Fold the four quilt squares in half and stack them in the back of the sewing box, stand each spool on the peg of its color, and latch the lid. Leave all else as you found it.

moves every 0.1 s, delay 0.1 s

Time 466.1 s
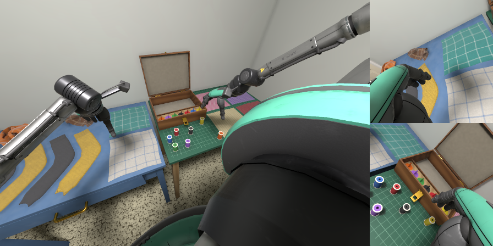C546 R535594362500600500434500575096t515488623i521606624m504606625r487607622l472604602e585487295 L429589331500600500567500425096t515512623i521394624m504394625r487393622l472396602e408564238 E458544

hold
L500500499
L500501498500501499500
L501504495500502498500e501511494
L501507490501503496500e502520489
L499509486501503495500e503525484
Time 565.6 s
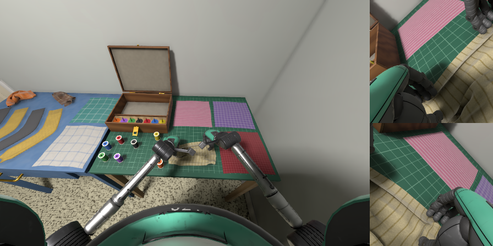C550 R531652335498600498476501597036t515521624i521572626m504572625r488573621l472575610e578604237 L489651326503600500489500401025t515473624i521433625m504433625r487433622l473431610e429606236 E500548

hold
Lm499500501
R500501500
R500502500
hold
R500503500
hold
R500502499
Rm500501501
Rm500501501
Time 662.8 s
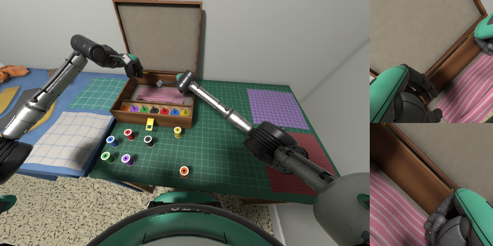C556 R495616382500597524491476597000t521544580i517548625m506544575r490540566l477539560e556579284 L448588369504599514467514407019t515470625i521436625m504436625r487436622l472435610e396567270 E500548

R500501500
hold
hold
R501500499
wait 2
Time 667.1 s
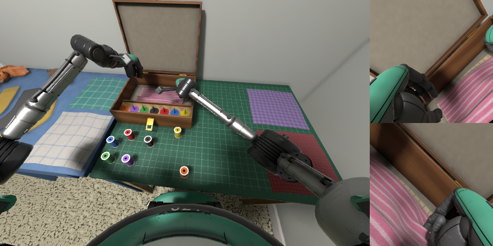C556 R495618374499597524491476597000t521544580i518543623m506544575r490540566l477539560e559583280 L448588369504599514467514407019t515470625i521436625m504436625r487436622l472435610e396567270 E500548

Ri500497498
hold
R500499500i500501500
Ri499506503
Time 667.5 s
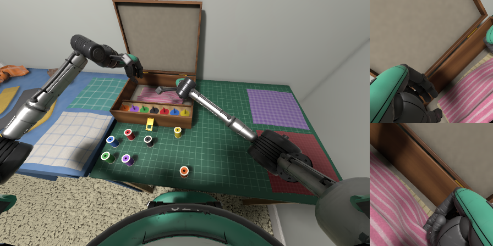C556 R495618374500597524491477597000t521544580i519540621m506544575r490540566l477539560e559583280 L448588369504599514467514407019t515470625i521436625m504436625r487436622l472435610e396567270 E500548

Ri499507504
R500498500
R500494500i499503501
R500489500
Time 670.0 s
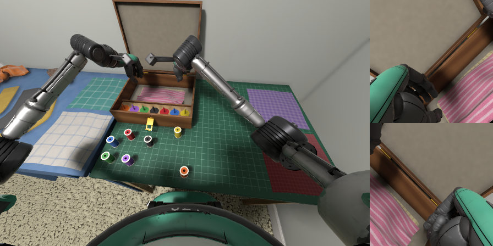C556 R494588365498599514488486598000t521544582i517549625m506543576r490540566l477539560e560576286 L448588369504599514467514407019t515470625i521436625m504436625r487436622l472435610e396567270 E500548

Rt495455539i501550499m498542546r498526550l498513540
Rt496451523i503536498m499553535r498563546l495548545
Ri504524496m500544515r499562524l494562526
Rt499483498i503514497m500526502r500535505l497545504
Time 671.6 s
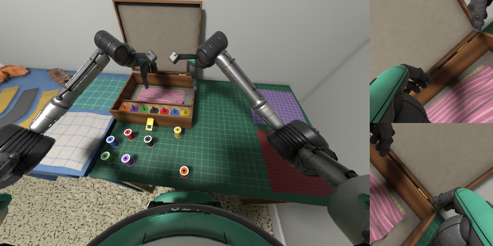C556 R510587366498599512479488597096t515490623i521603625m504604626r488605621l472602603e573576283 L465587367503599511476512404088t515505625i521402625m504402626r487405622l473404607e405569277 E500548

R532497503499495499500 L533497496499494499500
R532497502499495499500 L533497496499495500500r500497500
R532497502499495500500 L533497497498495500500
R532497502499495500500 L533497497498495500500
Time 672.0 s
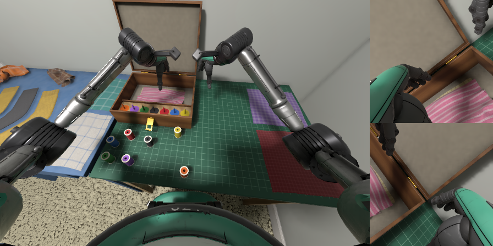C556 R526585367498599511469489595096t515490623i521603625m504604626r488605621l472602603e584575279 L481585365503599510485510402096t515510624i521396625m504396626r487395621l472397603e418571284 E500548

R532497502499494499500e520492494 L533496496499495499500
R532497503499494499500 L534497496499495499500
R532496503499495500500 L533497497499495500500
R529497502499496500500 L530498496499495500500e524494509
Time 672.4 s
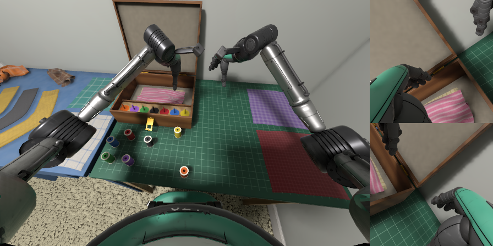C556 R538584368498600509462491592096t515490623i521603625m504604626r488605621l472602603e590573277 L494584364503600508492508401096t515510624i521396625m504396626r487395621l472397603e427570287 E500548

R525497501499496499500 L526497497499496500500
R519498501499496499500 L520498497499497500500
R514499501 L515498498500498499500
R507499500500499500500 L508499499
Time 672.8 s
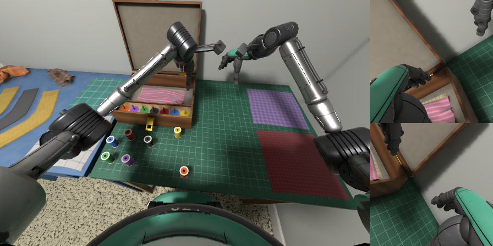C556 R550583369498600507456492589096t515490623i521603625m504604626r488605621l472602603e595570274 L506583362502600506499506400096t515510624i521396625m504396626r487395621l472397603e437568291 E500548

hold
R500499500 L500500500500500500500
hold
hold
B501493492
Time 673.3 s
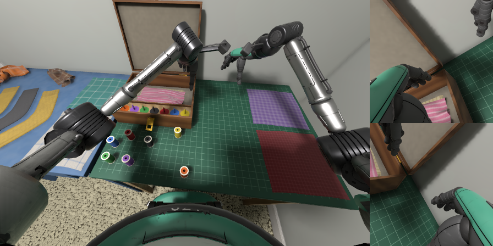C556 R551583369498600507455492589096t515490623i521603625m504604626r488605621l472602603e596570274 L508583362503600507500507400096t515510624i521396625m504396626r487395621l472397603e438568291 E500548

B503481478
B504473468
B503475470
B502485482
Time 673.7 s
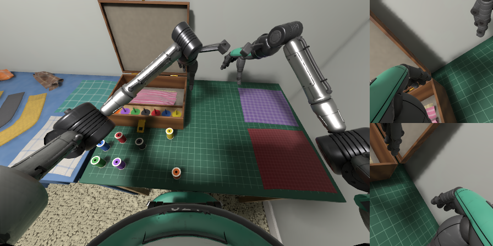C556 R551583369498600507455493589096t515490623i521603625m504604626r488605621l472602603e597570273 L508583362503600507499507400096t515510624i521396625m504396626r487395621l472397603e440568291 E500548

L494498498
B500499499
B500499498
B501497496
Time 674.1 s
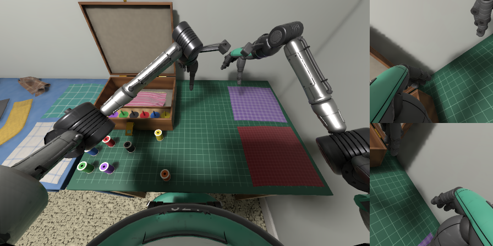C556 R551583369498600508455492589096t515490623i521603625m504604626r488605621l472602603e598570274 L508583362503600507500507400096t515510624i521396625m504396626r487395621l472397603e440568291 E500548

B501495495
B501494495
B501495494
B501495493
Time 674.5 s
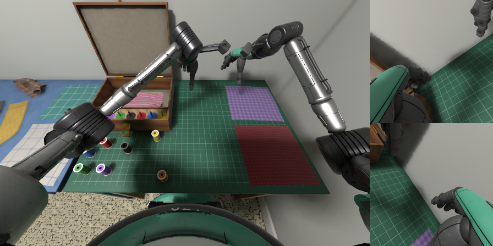C556 R551583369498600507455492589096t515490623i521603625m504604626r488605621l472602603e596570274 L508583362503600507499507400096t515510624i521396625m504396626r487395621l472397603e438568291 E500548

B501494492
B501492491
B501491490
B501491489
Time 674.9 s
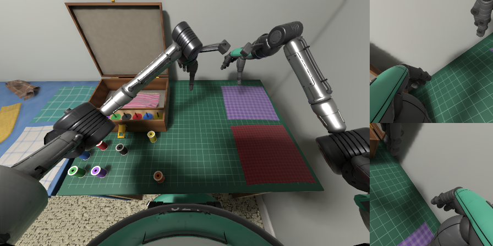C556 R551583369498600507455492589096t515490623i521603625m504604626r488605621l472602603e597570274 L508583362503600507499507400096t515510624i521396625m504396626r487395621l472397603e439568291 E500548

B501491489
B501490489
B502490488
B502490487
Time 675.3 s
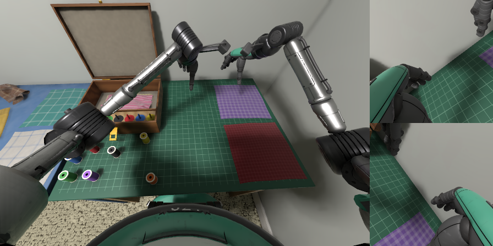C556 R551583369498600507455492589096t515490623i521603625m504604626r488605621l472602603e597570274 L508583362503600507499507400096t515510624i521396625m504396626r487395621l472397603e439568292 E500548

B502489487
B502489488
B501490488
B501490487
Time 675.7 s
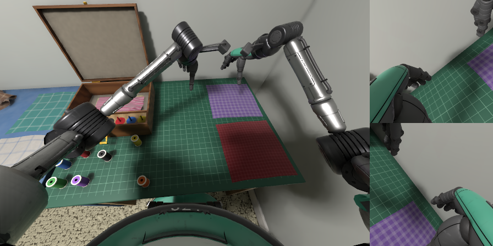C556 R551583369498600507455492589096t515490623i521603625m504604626r488605621l472602603e596570274 L508583362503600507499507400096t515510624i521396625m504396626r487395621l472397603e439568291 E500548

B502489487
B502490488
B501490489
B501490489
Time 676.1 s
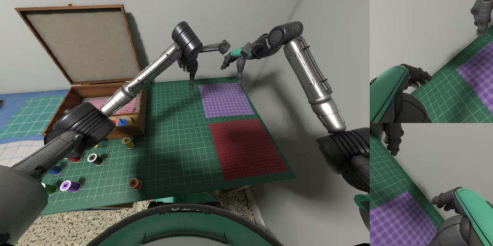C556 R551583369498600507455492589096t515490623i521603625m504604626r488605621l472602603e596570274 L508583362503600507499507400096t515510624i521396625m504396626r487395621l472397603e439568291 E500548

B501491489
B501492490
B502492491
B502493491
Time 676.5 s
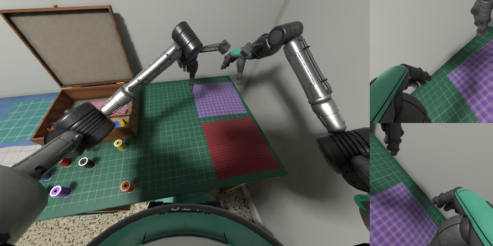C556 R551583369498600507455492589096t515490623i521603625m504604626r488605621l472602603e596570274 L508583362503600507499507400096t515510624i521396625m504396626r487395621l472397603e439568291 E500548

B501494492
B500494493
B501495494
B501496495
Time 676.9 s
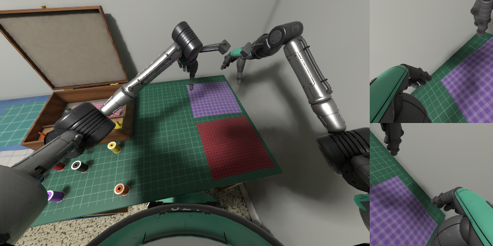C556 R551583369498600507455492589096t515490623i521603625m504604626r488605621l472602603e596570274 L508583362503600507499507400096t515510624i521396625m504396626r487395621l472397603e438568291 E500548

B500497496
B500498498
hold
hold
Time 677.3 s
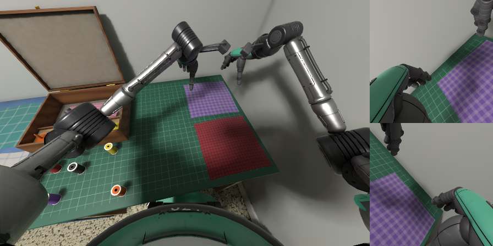C556 R551583369498600507455492589096t515490623i521603625m504604626r488605621l472602603e596570274 L508583362503600507499507400096t515510624i521396625m504396626r487395621l472397603e438568291 E500548

hold
hold
hold
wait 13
R501503501 L501503502
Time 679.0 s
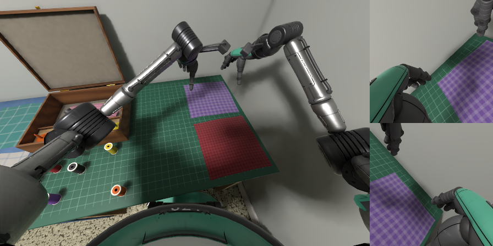C556 R551583369498600507455492589096t515490623i521603625m504604626r488605621l472602603e596570274 L508583362503600507499507400096t515510624i521396625m504396626r487395621l472397603e438568291 E500548

R502506503499501500500 L503506504
R503511505 L504510506499501500500
R503514507499501500500 L505513508
R504518508498501500500 L506517509499501500500
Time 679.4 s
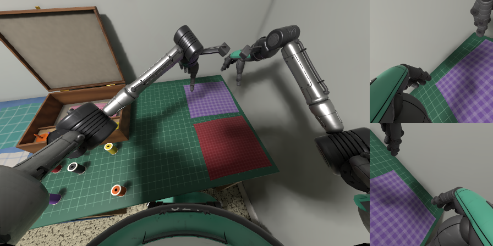C556 R552588371498600506456494590096t515490623i521603625m504604626r488605621l472602603e595571275 L509587365503600506499506400096t515510624i521396625m504396626r487395621l472397603e440568291 E500548

R504520508498501500500 L506519510499501500500
R504521508498502500500 L506520510499501500500
R503521507498502500500 L505520509499502500500
R502521506498501500500 L505521507499502500500
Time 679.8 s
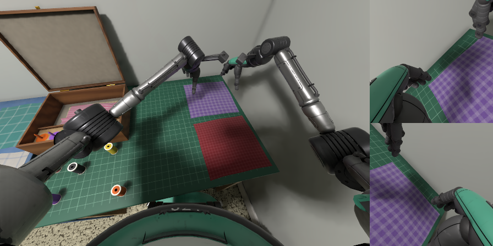C556 R554597374498600502458497591096t515490623i521603625m504604626r488605621l472602603e592572275 L512596369503600503496503400096t515510624i521396625m504396626r487395621l472397603e444569291 E500548

R502521505498501500500 L504521506499501500500
R502521504498502500500 L502521505499501500500
R501522503 L502521504
R501523503 L502522503500500500500
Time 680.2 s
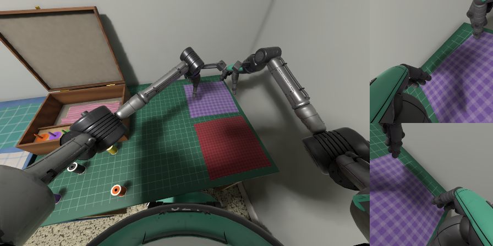C556 R555606376498600499460500592096t515490623i521603625m504604626r488605621l472602603e590574276 L513606371502600501494501400096t515510624i521396625m504396626r487395622l472397603e446570290 E500548

R501522502500500500500 L501522502
R501519502 L500520501
R500517501 L500517501
R500513500 L500513500
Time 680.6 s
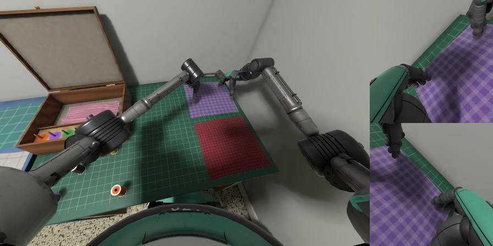C556 R555615377497600499460500592096t515490623i521603625m504604626r488605621l472602603e588576275 L514615372502600501495501400096t515510624i521396625m504396626r487395622l472397603e448573288 E500548

R500509500 L500509500
R500504500 L500504500
hold
hold
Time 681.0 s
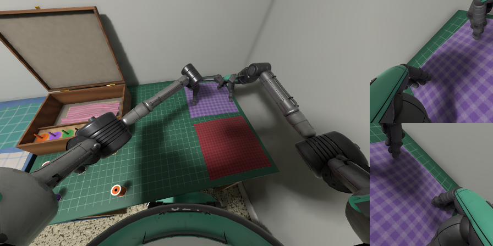C556 R555618377498600499460500592096t515490623i521603625m504604626r488605621l472602603e588577275 L514617372502600501495502400096t515510624i521396625m504396626r487395622l472397603e448573288 E500548

hold
L500500500
hold
R500500500 L500501500
R500501500
R500502500 L500502499
R500502500 L500502499
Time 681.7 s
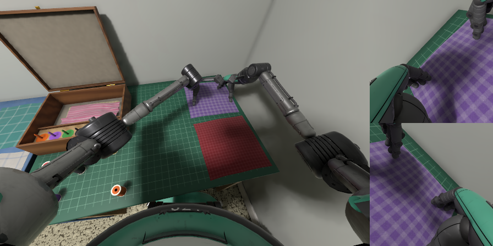C556 R555619377498600499460500592096t515490623i521603625m504604626r488605621l472602603e588577275 L514618372502600502495502400096t515510624i521396625m504396626r487395622l472397603e448573288 E500548

R500502500 L500502500
R499502499 L500502500
R499502499 L500502500
R500502500 L500502500
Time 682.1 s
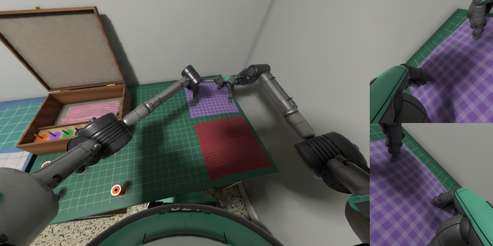C556 R555619377498600500460499592096t515490623i521603625m504604625r488605621l472602603e587577275 L514619372502600502495502400096t515510624i521396625m504396626r487395622l472397603e449574288 E500548

L500502500
R500502500 L500503500
Rm500501500
hold
R500503500
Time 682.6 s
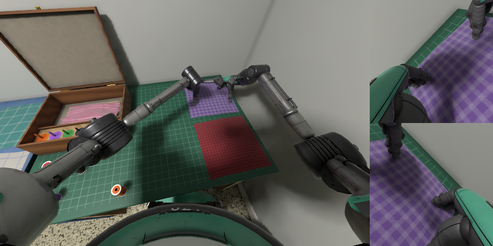C556 R555620378497600500460499592096t515490623i521603625m504604625r488605621l472602603e587577275 L514619373502600502495502400096t515510624i521396625m504395625r487395622l472397603e449574288 E500548

hold
Lt501500500m500500499
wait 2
Lm501500500
Lm501500501
hold
Rm501501500 Lm500501501
hold
Rt500504500i500499500m500498500r500497500l500498501 L500503500t500494502i500506501m500504501r500503500l500501501
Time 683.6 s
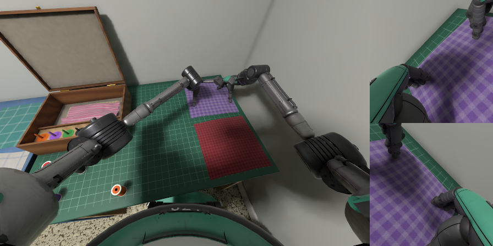C556 R555620378497600500460499592096t515490623i521603625m504604625r488605621l472602603e587577275 L514619373502600502495502400096t515511623i521396625m504395625r487395622l472397603e449574288 E500548

Rt500510501i500493500m500492500r500491500l501493503 Lt500488501i500511501m500509500r500509500l501505503
Rt500513501i500491500m500487500r500488500l501490505 Lt500485501i500514500m500512500r500512500l501508504
Ri500492499m500487500r500488500l500495502 Li500509500m500513500r500512500l501509504
Rt500504501i500501499m500499500r500497500l499501500 Lt500495500m500511501r500505500l500508503
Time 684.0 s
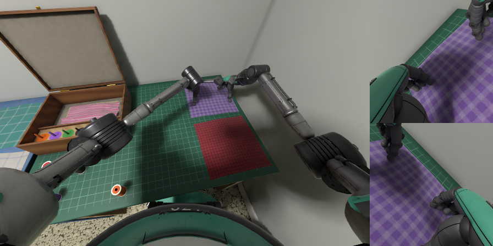C556 R555620378498600500460499592082t515496625i521593626m504594625r488593621l473592608e587577275 L514619372503600502495502400079t515501624i521411625m504404625r487407621l473404607e449574288 E500548

Rt501516501i500495500m500497500r500497500l500499500 Lt500494500m500506500r500504500l500501501
Rt502532499i500484500m500490500r500497500l500497501 Lm500505500l500502501
R500503500t502544496i500478500m500487500 Lm500505500
Rt503541494i500482499m500488499r500496500l500496501 Lm500501501r500502500l500504501
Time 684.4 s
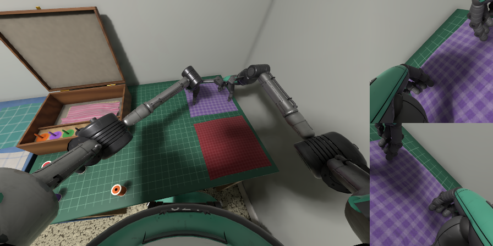C556 R555619377498600499460500592063t515507625i521582626m504588625r488589621l473591608e587577276 L514619373503600502494502400075t515499624i521411626m504407625r487411621l472407608e449574288 E500548

R499503502t500490499i500510500m500503501r500501500l500499501 Lt501483500i500507500m500504500r500504500l500505501
Rt499470501i500516500m500507501l500502500 Lt502471499i500514500m500508500
R500501501t498472502i501520500 L500501501t502466497i500516499m500509500r500503500l500503500
R501502500t499483500i500507500 Lt502468495i500514498m500510499r500505500l500505500
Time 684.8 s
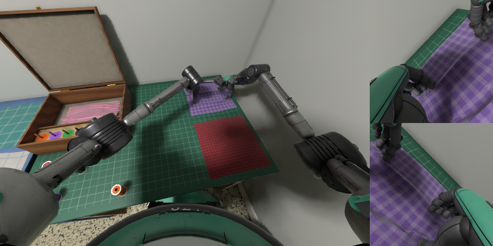C556 R555619378498600499460500592064t515510625i521589626m504588626r488589621l472591609e587577276 L514619372502600501495501400045t515479624i521424625m504414625r487415621l473413609e449574288 E500548

Rt499489499i500501500 Lt502476493i500515497m500513498r500510500l500509500
Ri500498500 Lt501485495i500513497m500515498r500513500l500512500
Rt500494499 Li500511498m500512499r500512500l500511500
Rt500502500 Lt500498500m500507500r500510500l500509500
